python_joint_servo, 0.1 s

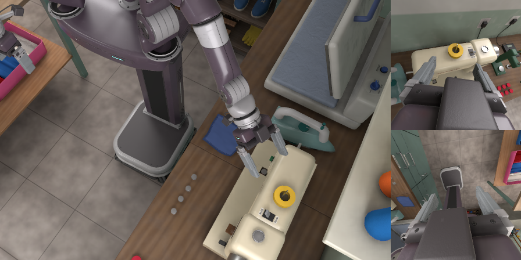R joints -11 9 -9 126 0 53 11, 353 -129 1297, 0 0 -100, 0 -100 0, 94. L joints 64 2 44 95 -1 -11 2, 287 650 1257, 34 69 -63, 90 -44 1, 92. Torso joints 916. Camera 647 612 2099, -38 -19 -91, -46 89 0
right.servo_j([-0.200, 0.160, -0.152, 2.201, 0.000, 0.933, 0.200])
right.gripper.move(0.094)
left.servo_j([1.116, 0.027, 0.764, 1.658, -0.020, -0.191, 0.029])
left.gripper.move(0.092)
torso.move(0.916)

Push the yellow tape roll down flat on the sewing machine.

right.servo_j([-0.200, 0.160, -0.152, 2.201, 0.001, 0.932, 0.199])
left.servo_j([1.116, -0.018, 0.762, 1.698, -0.022, -0.176, 0.030])
